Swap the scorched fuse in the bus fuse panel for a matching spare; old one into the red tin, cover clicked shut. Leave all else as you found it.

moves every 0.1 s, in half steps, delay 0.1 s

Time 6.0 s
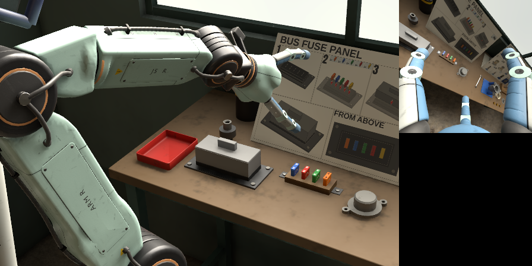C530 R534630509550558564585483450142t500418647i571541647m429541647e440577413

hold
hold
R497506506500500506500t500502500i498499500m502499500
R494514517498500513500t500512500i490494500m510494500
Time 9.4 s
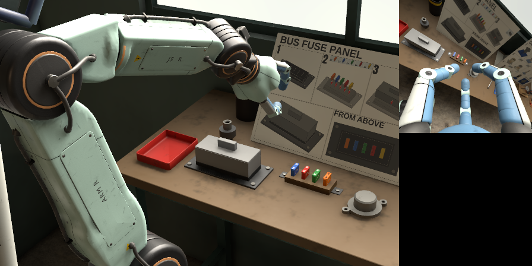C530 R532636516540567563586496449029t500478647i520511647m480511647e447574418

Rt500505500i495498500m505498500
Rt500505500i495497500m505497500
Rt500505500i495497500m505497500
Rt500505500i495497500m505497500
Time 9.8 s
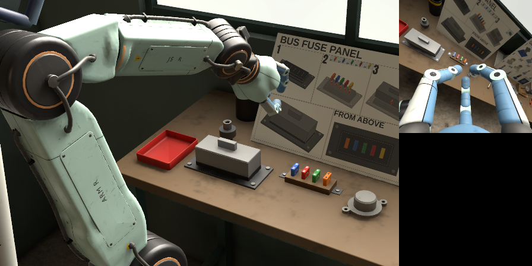C530 R532636516540567563586496449016t500484647i514509647m486509647e447574418

Rt500505500i495497500m505497500
Rt500505500i495497500m505497500
Rt500505500i495497500m505497500
Rt500505500i495497500m505497500
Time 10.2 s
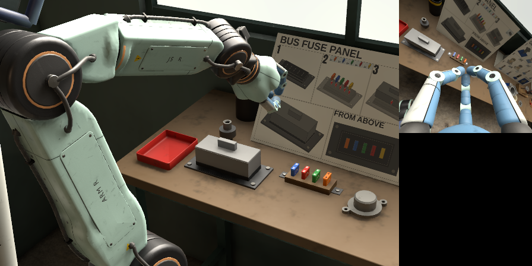C530 R532636516540567563586496449005t500490647i509506647m491506647e447574418

Rt500505497i494496496m506496496
Rt500505497i493496496m507496496
Rt500505497i493496496m507496496
Rt500505498
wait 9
R490502504499500504500t500502498i496498497m504498497
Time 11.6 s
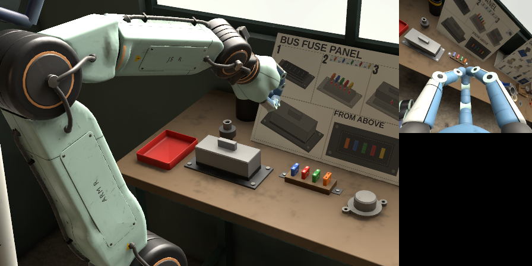C530 R532636516540567563586496449000t500493647i506504647m494504647e447574418

R476502507500498508500t500493500i505503499m495503499
R462504512500498514500t500483500i514508500m486508500
R449506516498496518500t500482500i517510500m483510500
R439510523497496523500t500487500
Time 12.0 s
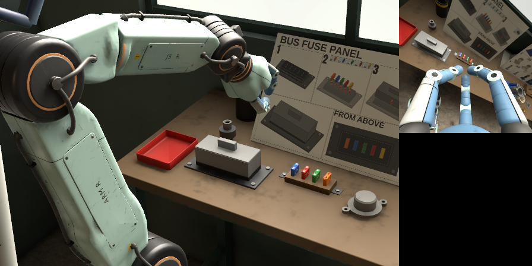C530 R525637518534570563587503450017t500482647i514508647m486508647e448574416

R433514528494496528500t500494500i507504500m493504500
R443522539488498531500
R458526546485502531500
R474534553481506529500
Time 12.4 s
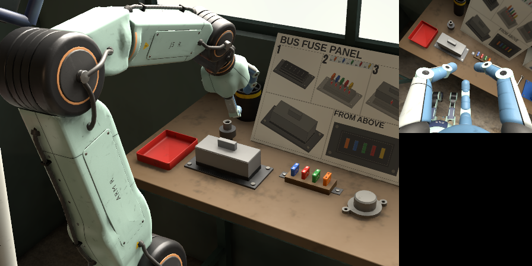C530 R512640525518579558585517451038t500473647i523514647m477514647e454573416

R483538555480510528500
R489540558480512525500
R490540559478514521500
R490542562477516519500
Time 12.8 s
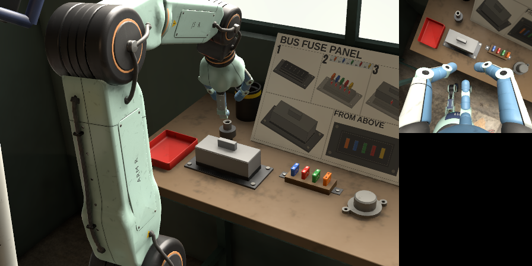C530 R508649537505590544577525441039t500473647i524514647m476514647e466571432

R489544563477516517500
R489546563477518514500
R489548563477520511500
R493550562477522508500
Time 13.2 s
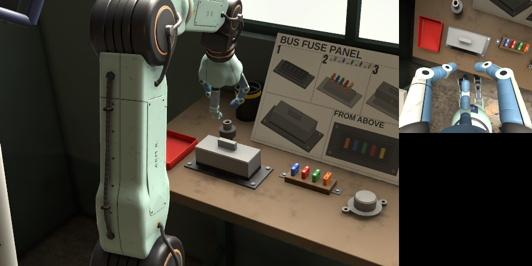C530 R506659550498596526565521427039t500473647i524514647m476514647e476575453

R499554559477524505500
R505560554479526504500
R508562548482524501500
R511554540484520498500
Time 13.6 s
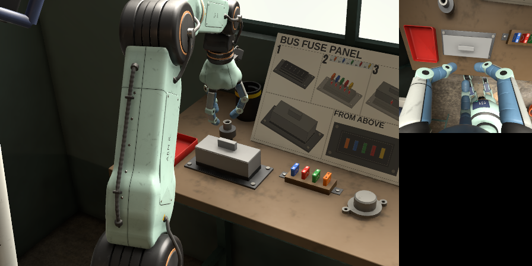C530 R506671562498600509549509414039t500473647i524514647m476514647e482585474

R512546530486518497500
R511534520490514498500
R505524514496508499500
R503512506499504499500
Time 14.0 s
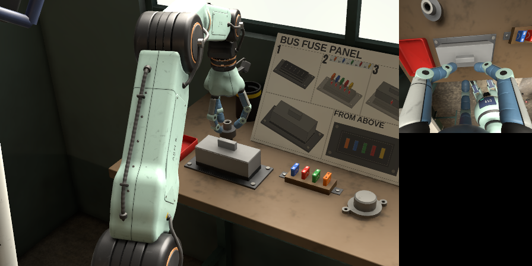C530 R508680568499600500539500408039t500473647i524514647m476514647e485594487

hold
hold
hold
hold
R501510504
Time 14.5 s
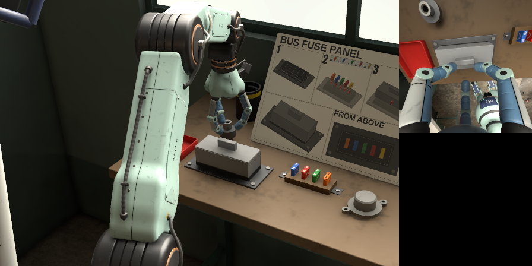C530 R508681568500600500538500407039t500473647i524514647m476514647e486595488

R503522506
R504532507
R504536507
R503536506
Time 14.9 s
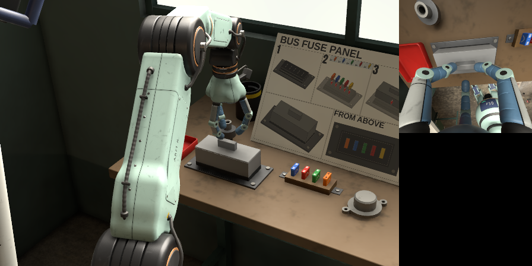C530 R509686569500600500538500407039t500473647i524514647m476514647e486597490

R500534503500498500500
R500530500
R500522500
R500512500
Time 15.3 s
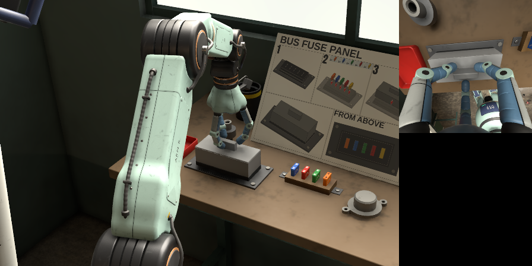C530 R509693570500600499539499408039t500473647i524514647m476514647e487600493

R500504500
hold
Rt500506500i495497500m505497500
hold
Rt500506500i495497500m505497500
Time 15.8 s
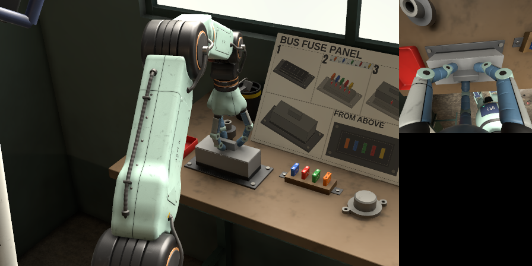C530 R509694570500600500539500408037t500474647i523513647m477513647e487600493

Rt500506500i495497500m505497500
Rt500505500i495497500m505497500
Rt500506500i495497500m505497500
Rt500506499i494497499m501499499
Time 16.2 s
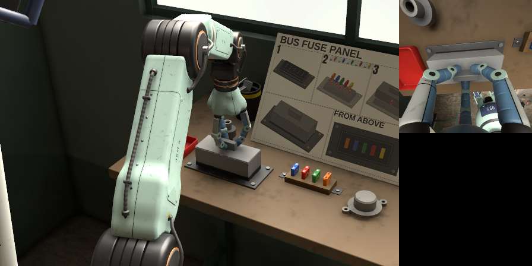C530 R509694570500600499539500408021t500483647i516509647m483510648e487600493

Rt500506500i494497499
Rt500501500i493497499
Rt500499500i494497499
Ri493497499
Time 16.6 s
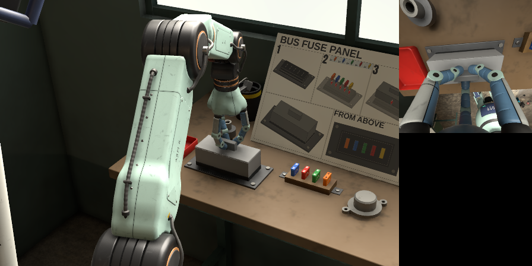C530 R509694570500600500539500408016t500487647i513507648m482510647e487600493

Ri493497499
Ri492497499
Rt500501499i495499498
Rt500509495i486494491m512493494
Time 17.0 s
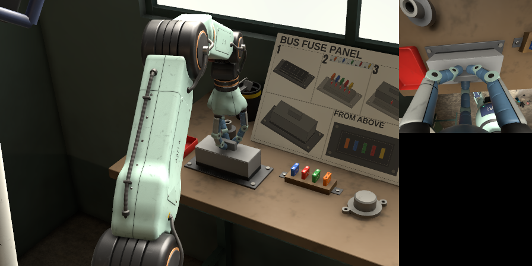C530 R509694570500600500539500408015t500486647i511504649m482510647e487600493

Rt500517491i477489483m521488487
Rt500520489i472487478m527484482
Rt500516491i478492485m525485484
Rt500517490i476492484m526484482
Rm526483482
Ri476493484
R499496499
R499486499
